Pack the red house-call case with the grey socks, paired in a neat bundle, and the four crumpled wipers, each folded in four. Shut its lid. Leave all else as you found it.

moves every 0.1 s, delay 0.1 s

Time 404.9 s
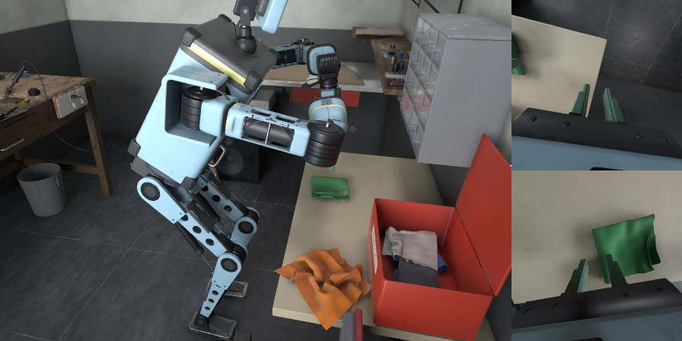C529 R567657532518598491486493401034e542599462 L572635591512599497523500597026e552586668

R498516495
R498517495
R499516496
R499513497
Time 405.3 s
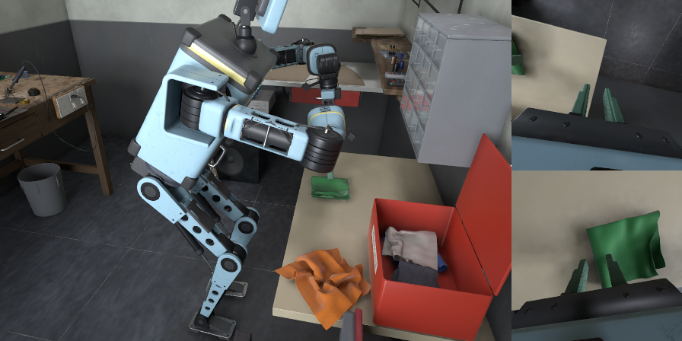C529 R566664530518598491486493401034e541603460 L572635591512599497523500597026e552586668

R499510498500501500500
hold
hold
hold
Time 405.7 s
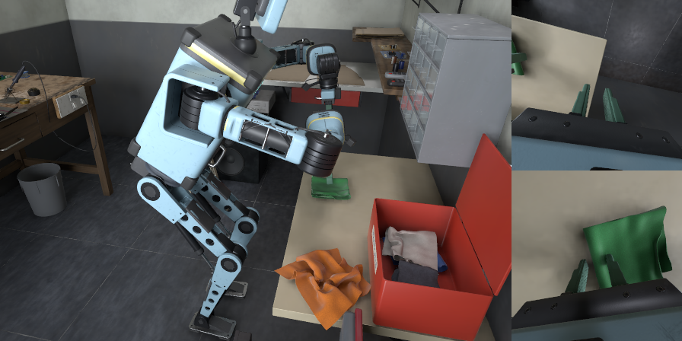C529 R566666529518598491486493401034e540604460 L572635591512599497523500597026e552586668

R500503500500500500466
hold
hold
hold
hold
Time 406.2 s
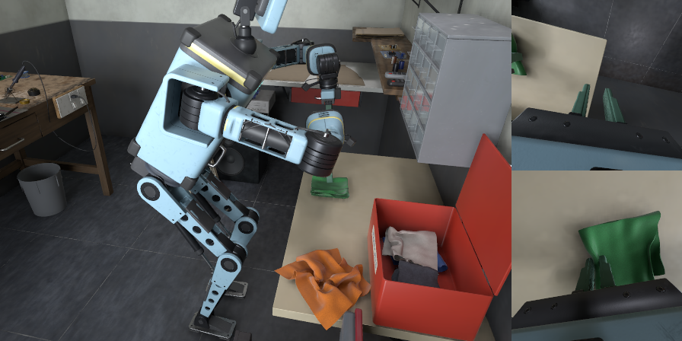C529 R566666530518598490486493401009e540604460 L572635591512599497523500597026e552586668

hold
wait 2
R500494497
R500484494501500501500
R500473491
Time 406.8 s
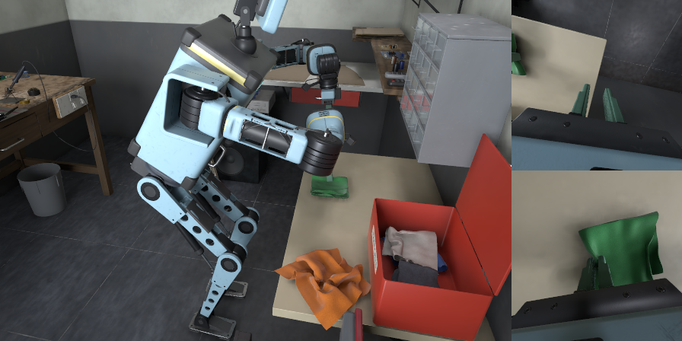C529 R566663528517598491486493401007e540603459 L572635591512599497523500597026e552586668

R500466490
R500464486501500499500e497477482
R500464483502501499500
R500465481503501499500
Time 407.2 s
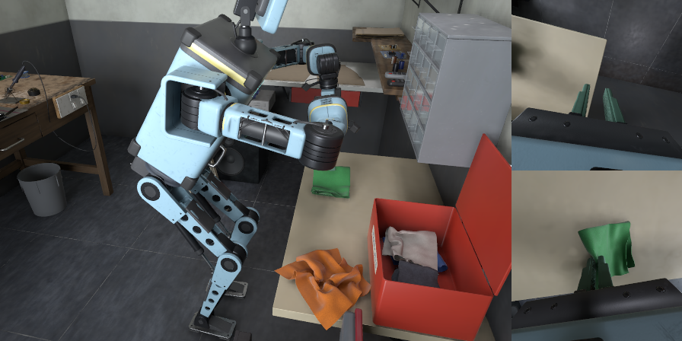C529 R566648523518598493485496401007e539594452 L572635591512599497523500597026e552586668

R500465480502501499500
R500466479502502499500
R501467478502502499500
R501469476502502499500
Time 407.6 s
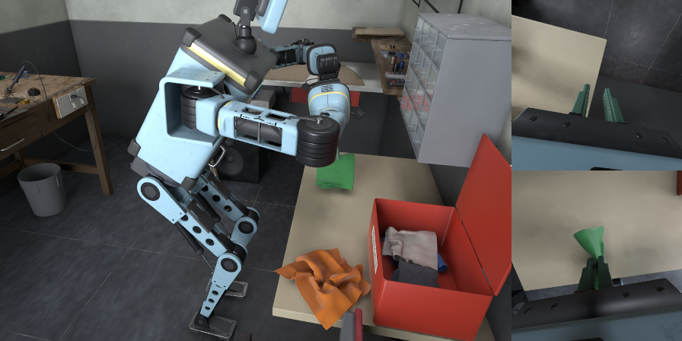C529 R566633514520598496483499401007e534587442 L572635591512599497523500597026e552586668

R501470474502502499500
R501471474502502499500
R501471473501502499500
R501473472501502499500e482485480
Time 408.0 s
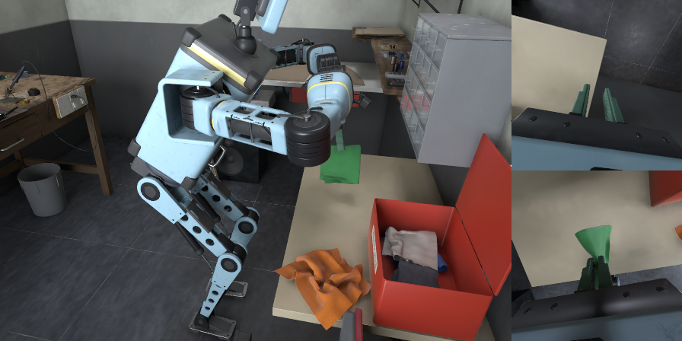C529 R566620502522598498480502402007e527582433 L572635591512599497523500597026e552586668

R501476471
R501480467
R501484464500501499500
R501487462
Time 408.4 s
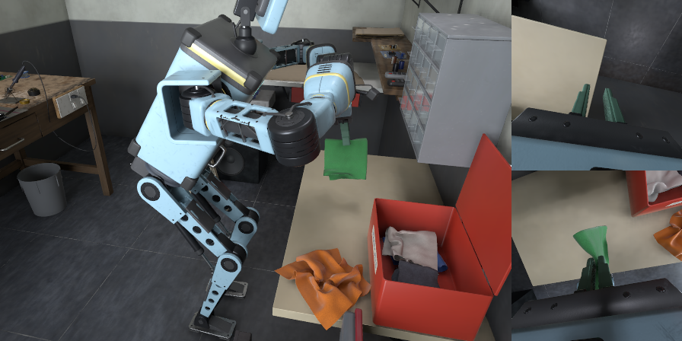C529 R566612488523597499479504402007e518578424 L572635591512599497523500597026e552586668

R500487462
R500488462
R501487462500500499500
R501487462
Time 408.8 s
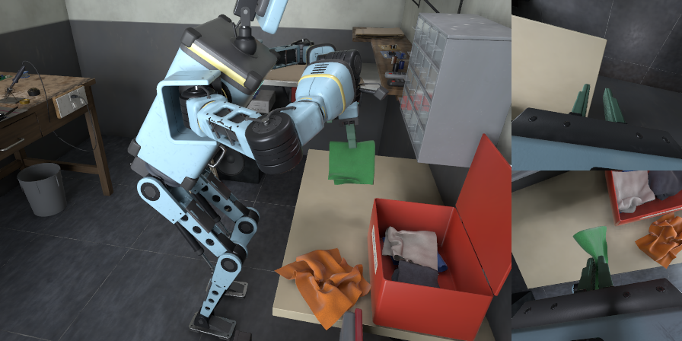C529 R566606472523597499479504402007e507578416 L572635591512599497523500597026e552586668

R501488462e477496487
R506491463499500500500
R512494464499500499500
R516496464
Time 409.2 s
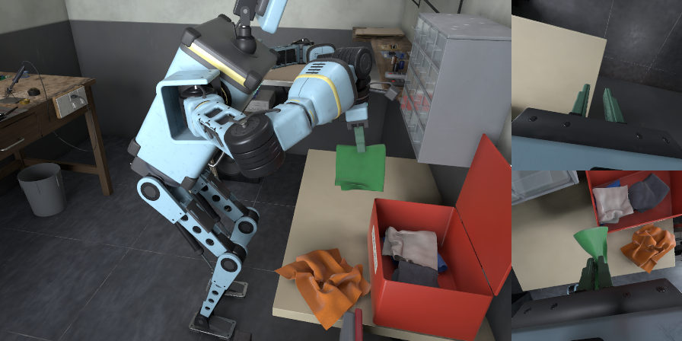C529 R568602456524597498479504402007e500577412 L572635591512599497523500597026e552586668

R517497464
R517497464
R517497464499500499500
R516497464
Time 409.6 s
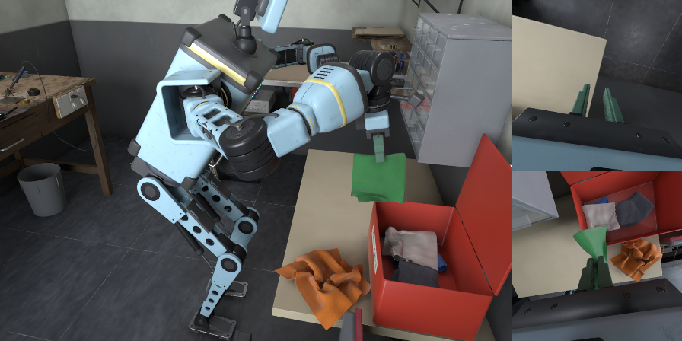C529 R575601440524597498479504402007e498578411 L572635591512599497523500597026e552586668

R517497464
R522499468500500499500
R527502472
R530505475
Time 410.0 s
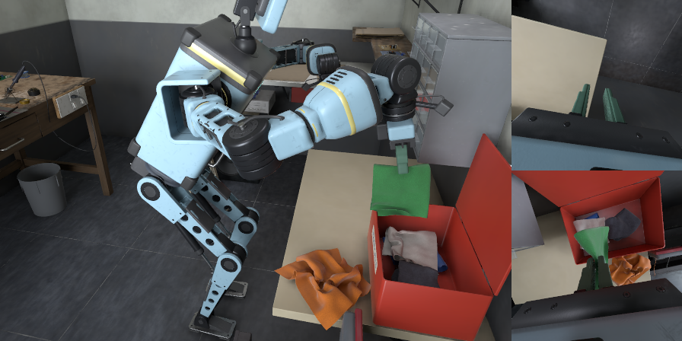C529 R584600426525597499479504402007e502578413 L572635591512599497523500597026e552586668

R531507478
R526515484
R520525490e511504506
R514533496500500500500
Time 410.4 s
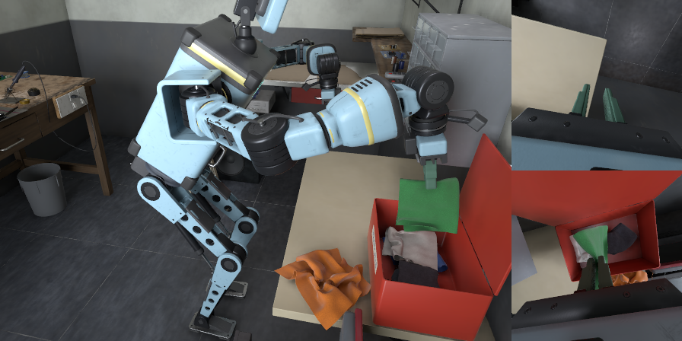C529 R595607418525597498479504402007e509578417 L572635591512599497523500597026e552586668

R508535499500500501500
R503530501
R501521502
R500510502
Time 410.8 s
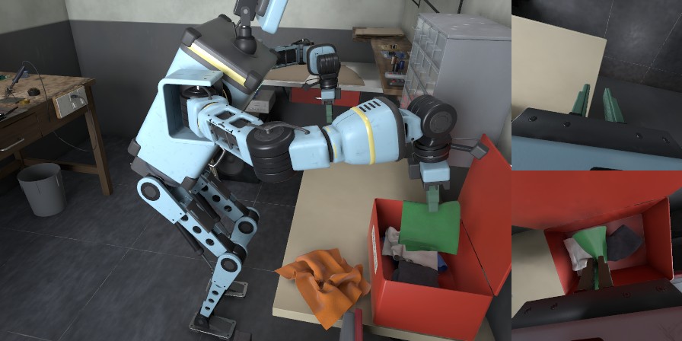C529 R597619418524597498479503402007e510583417 L572635590512599497523500597026e552586668

R500503501
hold
hold
hold
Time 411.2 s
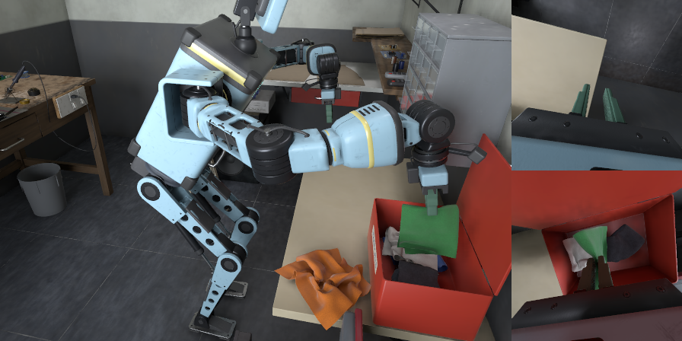C529 R597620418524597498479503402007e509583417 L572635591512599497523500597026e552586668

hold
hold
hold
hold
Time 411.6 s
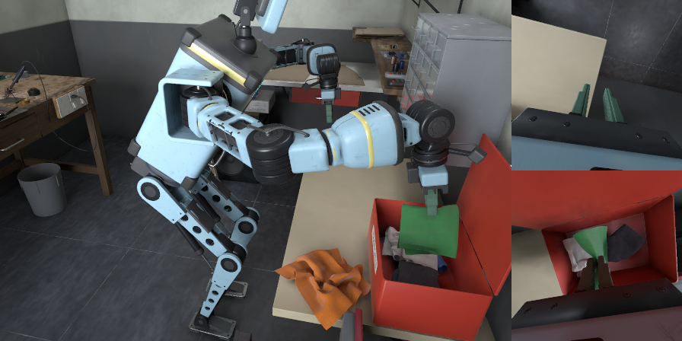C529 R597620418524597498479503402007e510583417 L572635591512599497523500597026e552586668

hold
hold
R500505501
R500511503501500500500
R500517505
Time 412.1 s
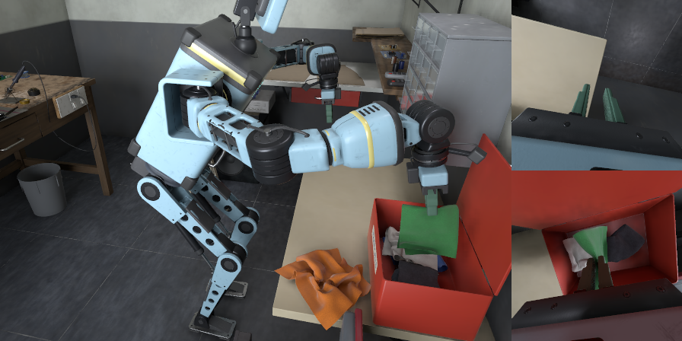C529 R597621419524597498479504402007e509584417 L572635591512599497523500597026e552586668

R500520507502500499500
R500521510503500499500
R501519513505499500500
R503518516507499500500
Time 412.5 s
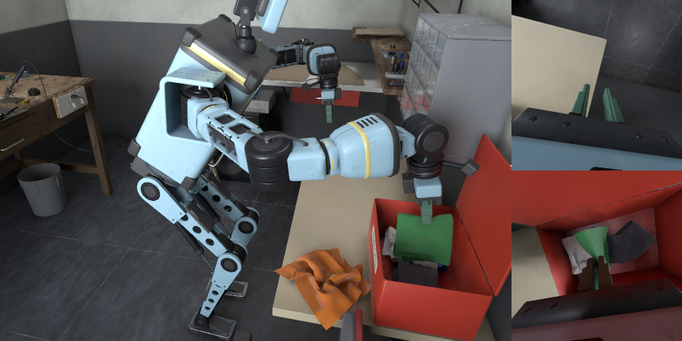C529 R598630422524597502479507402007e509589417 L572635591512599497523500597026e552586668

R503517517508499500500
R503517516509499499500
R502516515510499498500
R502517514510499498500
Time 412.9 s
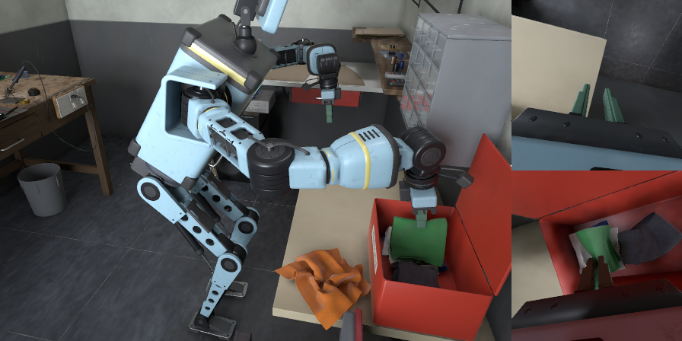C529 R599637429525596514481519404007e509593417 L572635591512599497523500597026e552586668

R502516514510499498500
R502517515511499498500
R503517514510499498500
R503518512510499498500
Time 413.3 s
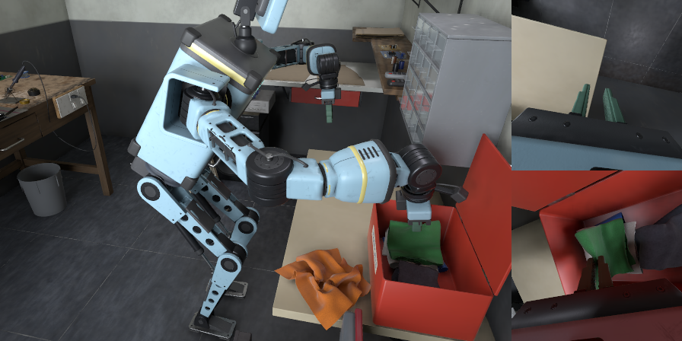C529 R600645436528592529483534408007e508599418 L572635591512599497523500597026e552586668

R502519511509499498500
R501516509507499499500
R501510506504500499500
R500505502502500499500
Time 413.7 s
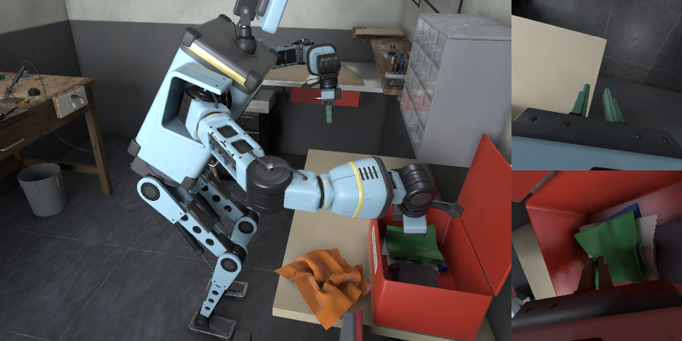C529 R601652440529587540485545412007e508603419 L572635591512599497523500597026e552586668

hold
hold
hold
R500501499498500501500
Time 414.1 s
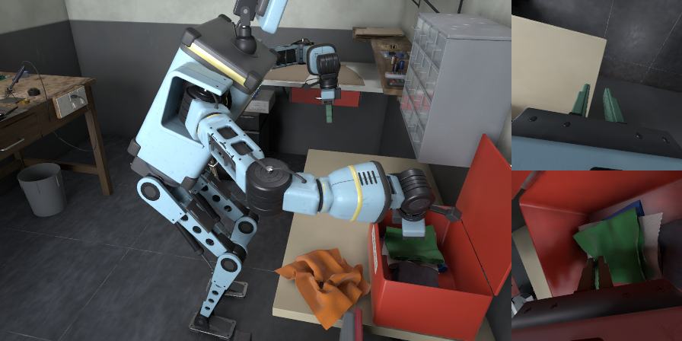C529 R601653440530586541486546413007e508604419 L572635591512599497523500597026e552586668

R500502497496500501500
R499502494494501501500
R498503492492501501500
R498503493492501501500
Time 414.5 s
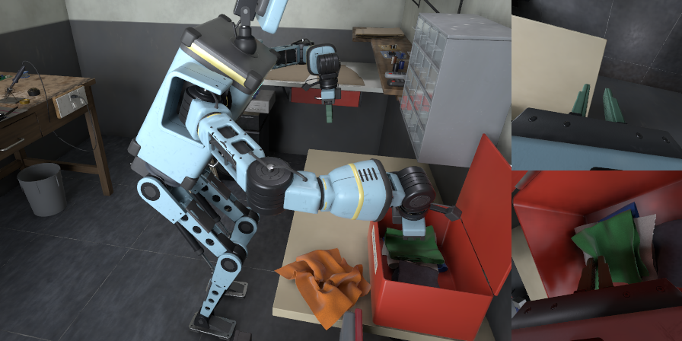C529 R600654438529590533484538409007e508603418 L572635591512599497523500597026e552586668

R499503495492501502500
R499502496494501502500
R500501497496500501500
R500501498497500500500
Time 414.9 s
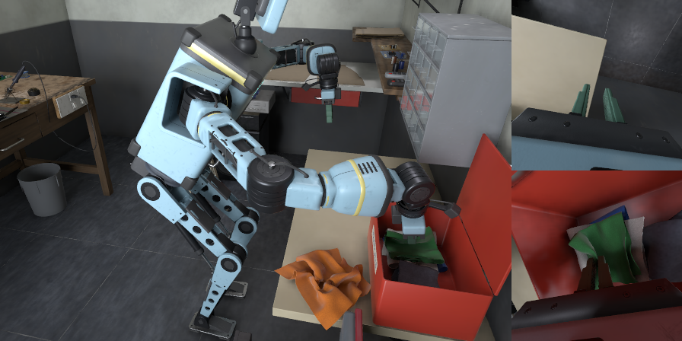C529 R600654436527593524482530406007e508602418 L572635591512599497523500597026e552586668

R500501500499500500500
hold
hold
R499492497498500500500
R499484494496501501500
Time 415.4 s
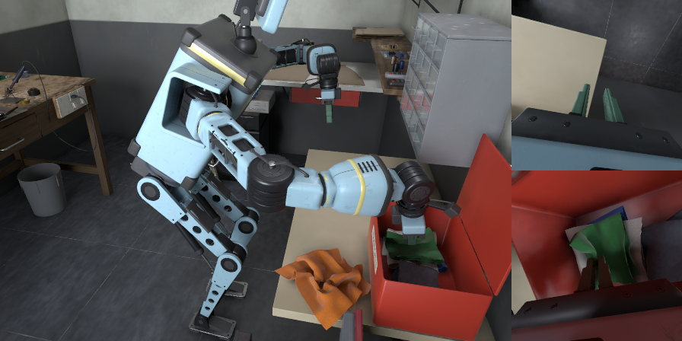C529 R600654436527593523482529406007e508601418 L572635591512599497523500597026e552586668

R499476490494501501500
R498472488492501501500
R498468484491501501500
R497469482492501501500
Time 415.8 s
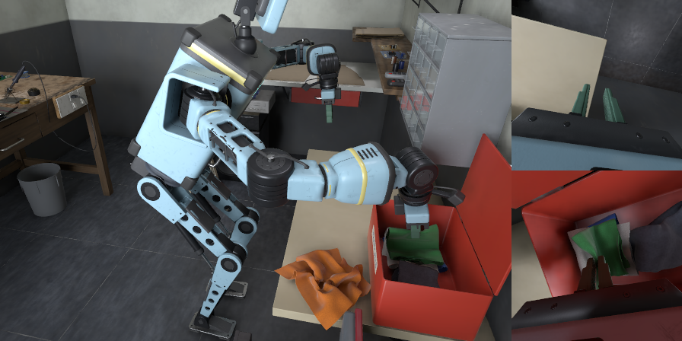C529 R599644431526596513481519404007e509595417 L572635591512599497523500597026e552586668

R497471481492501501500e498480497
R497471480492501501500e499481498
R497470480492501501500
R497473480493500501500
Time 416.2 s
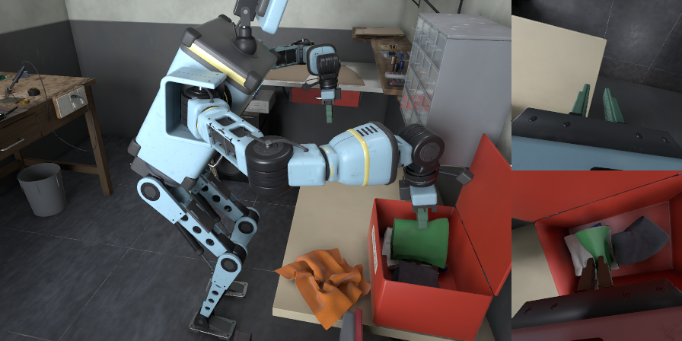C529 R598631423525597501479507402007e508587416 L572635591512599497523500597026e552586668

R497484482495500501500
R497494485497501501500
R498500491
hold
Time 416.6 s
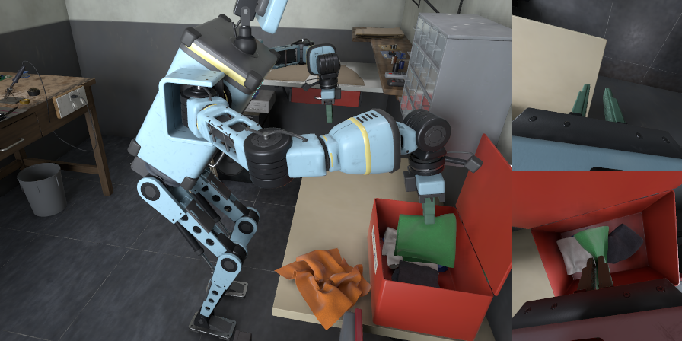C529 R596625416523597495478500402007e508585416 L572635591512599497523500597026e552586668

R500500500
hold
hold
hold
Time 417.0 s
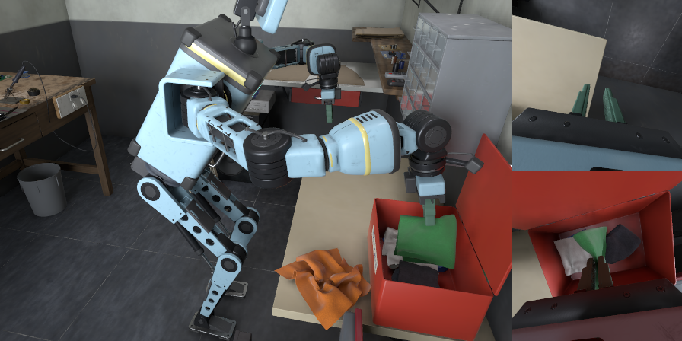C529 R596625415523597495478500402007e508585416 L572635591512599497523500597026e552586668

hold
hold
hold
hold
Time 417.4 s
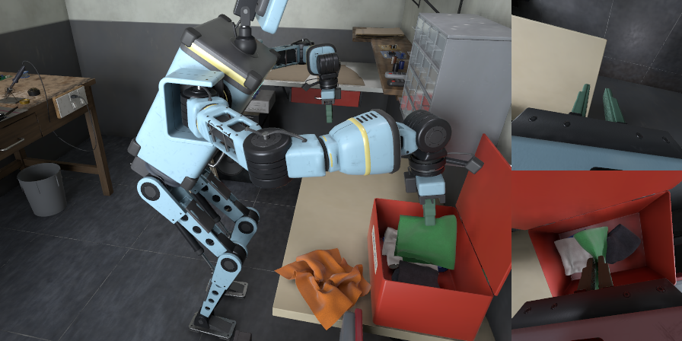C529 R596625415523597495478500402007e508585416 L572635591512599497523500597026e552586668

hold
hold
hold
hold
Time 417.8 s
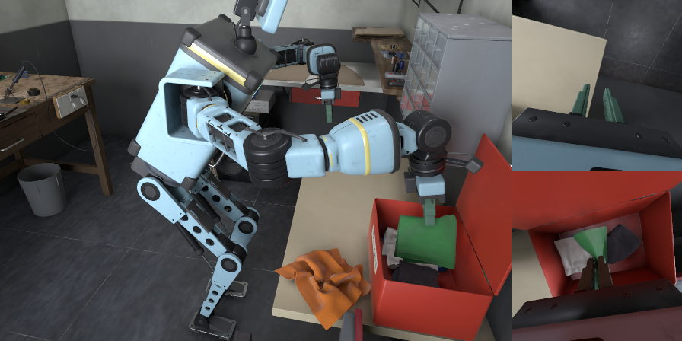C529 R596625415523597495478500402007e508585416 L572635591512599497523500597026e552586668

hold
hold
hold
hold
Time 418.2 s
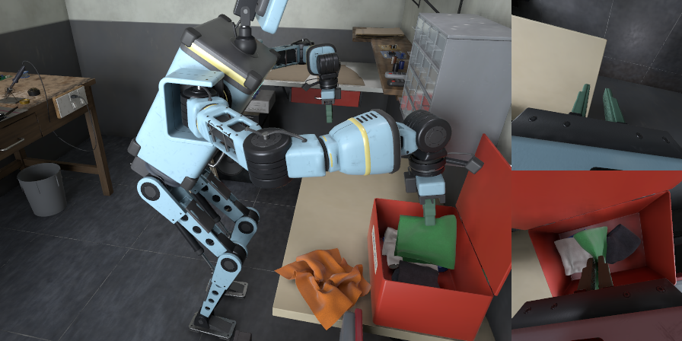C529 R596625415523597495478500402007e508585416 L572635591512599497523500597026e552586668

hold
R500505500
R500511502
R501517504
R501521506501500500500
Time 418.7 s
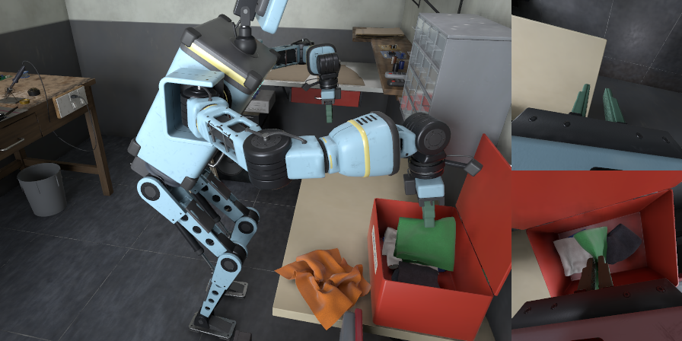C529 R596628416523597495478500402007e508587416 L572635591512599497523500597026e552586668

R501521510503499499500
R502520513505499499500
R502518515505499499500
R502518517506499500500
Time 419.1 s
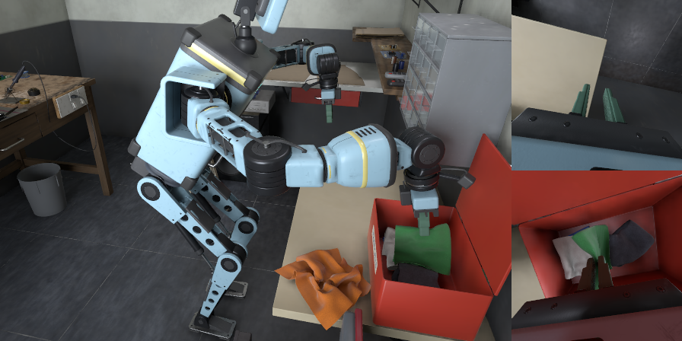C529 R597637420524597500479505402007e508591416 L572635591512599497523500597026e552586668

R503517517506500500500
R503518516506500500500
R503518516505499500500
R502518515504499499500
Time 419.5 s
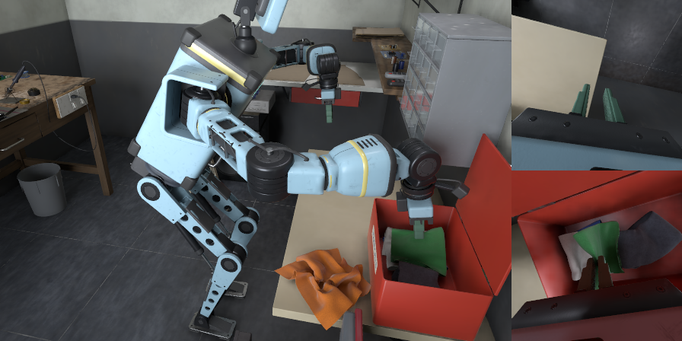C529 R598644428524597508480513403007e509595417 L572635591512599497523500597026e552586668

R502519514504500499500
R502519513503500499500
R502515510502500500500
R501510507
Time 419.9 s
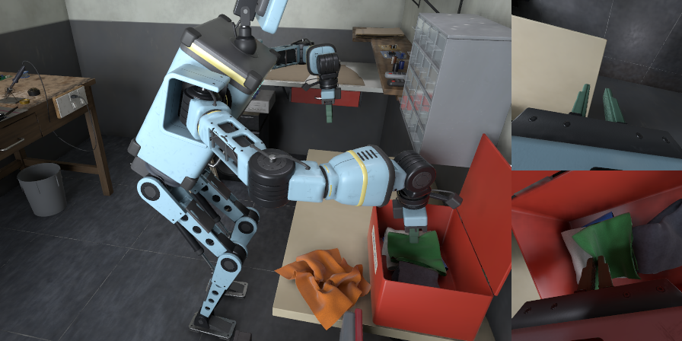C529 R599652433525596513480518404007e509599418 L572635591512599497523500597026e552586668

R500506503501500500500
hold
hold
hold
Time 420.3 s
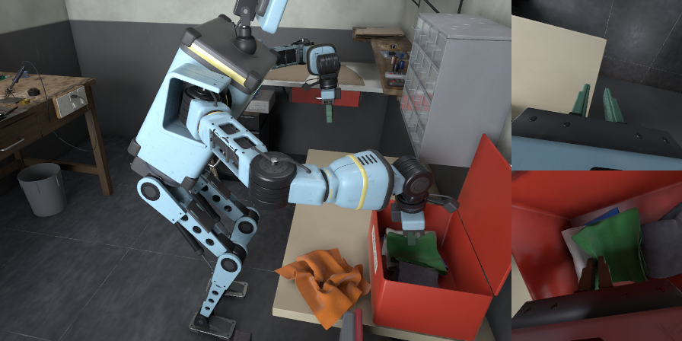C529 R599654435525596514480519404007e509600419 L572635591512599497523500597026e552586668

R501498501501500500517
R501496503
R501496504502499499500
R501497503502499499500
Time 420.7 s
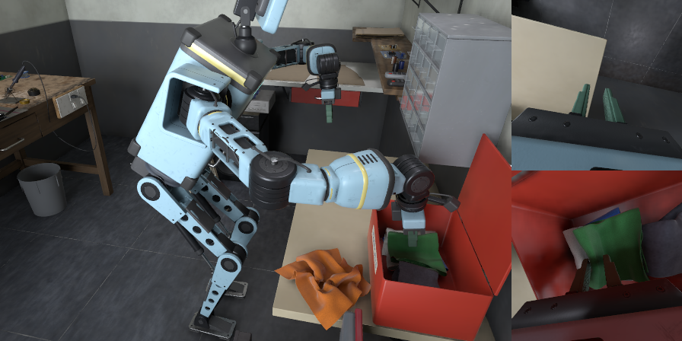C529 R600653436526595516481521404024e509600419 L572635591512599497523500597026e552586668

R500498501
R500499501
hold
hold
R500494502501500500500
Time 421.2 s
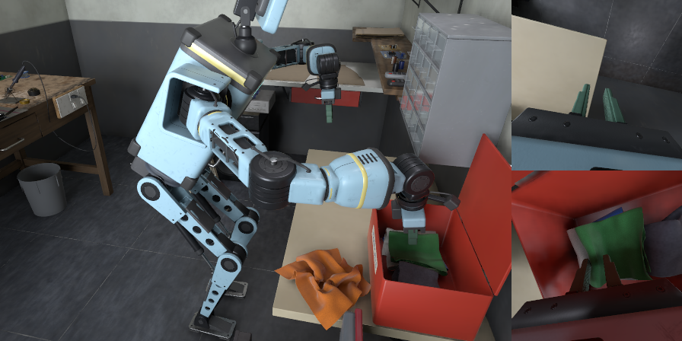C529 R600653436526595517481522404024e509600419 L572635591512599497523500597026e552586668

R500486503502500500500
R500477499500500500500
R498474495
R498477494498500500500
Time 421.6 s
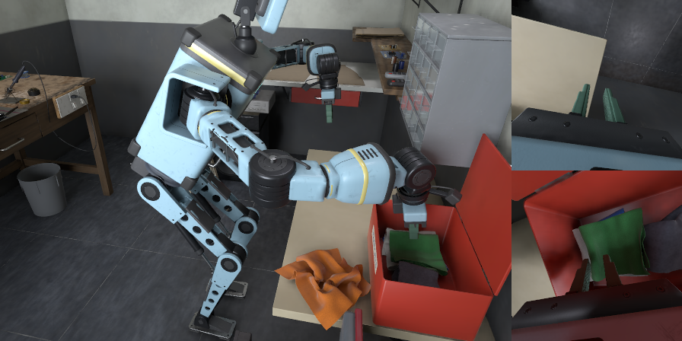C529 R600646436526595517482522404024e509596418 L572635591512599497523500597026e552586668

R498485496498500501500
R499492498
hold
hold
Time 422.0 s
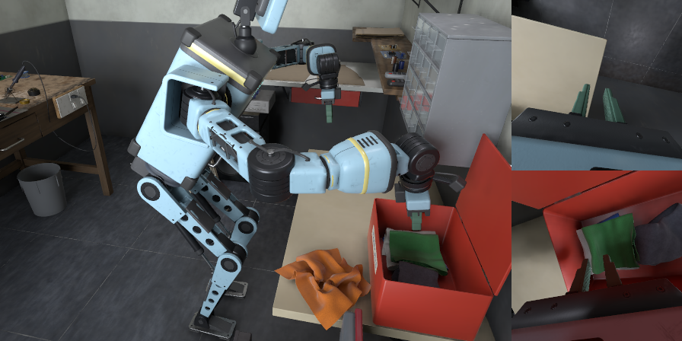C529 R599640435525596515481520404024e509595418 L572635591512599497523500597026e552586668

hold
R497492497499501500500
R493483492497501500500
R489473488495500499500e490484492
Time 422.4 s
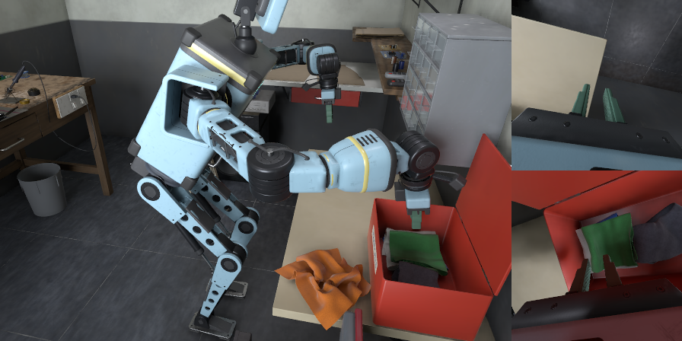C529 R598637433525596513480519404024e508593417 L572635591512599497523500597026e552586668

R484470486494500499500
R477471492493498500500
R470477500492496500500
R466484505493494500500
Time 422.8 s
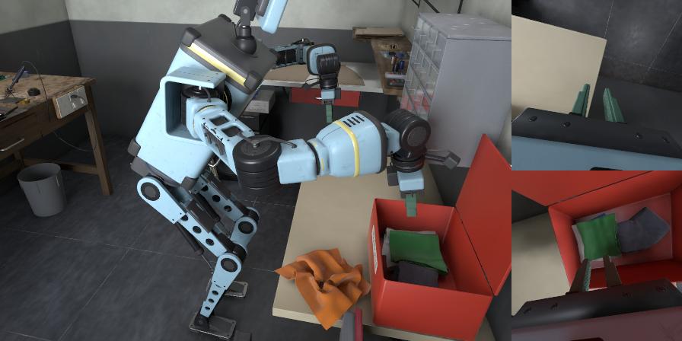C529 R588625430526596504483509402024e500587412 L572635591512599497523500597026e552586668

R463492508494493501500
R463501510494492502500
R462507512494492502500
R462511513495492502500
